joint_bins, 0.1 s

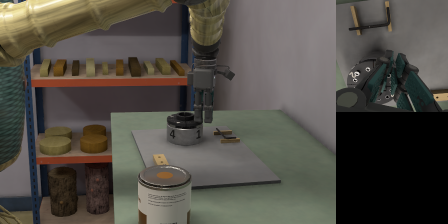R joints 112 22 61 104 107 67 -83, 698 34 96, 1 0 -100, -40 -92 0, 8. Torso joints 778. Base. Camera 300 -1291 517, 20 94 -29, 98 -21 2

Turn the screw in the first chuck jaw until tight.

131 128 124 130 130 124 167 16 128 128 128 128
